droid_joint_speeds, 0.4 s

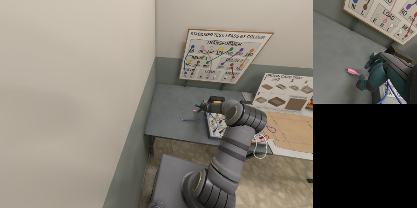R joints 17 49 12 93 -23 0 31, 611 -28 64, 6 24 -97, 96 -27 0, 13, tips 14 22 90, 14 58 92, 5 36 62. Torso joints 596. Base. Camera 14 178 763, 62 17 -77, 26 -97 0

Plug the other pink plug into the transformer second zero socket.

[0.02, 0.34, 0.11, -0.29, -0.06, -0.02, -0.08, 0.84, 0.000, 0.000, 0.000, 0.000, 0.000, 0.000, 0.000, 0.000, 0.000, 0.000, 0.000, 0.000, 0.000]
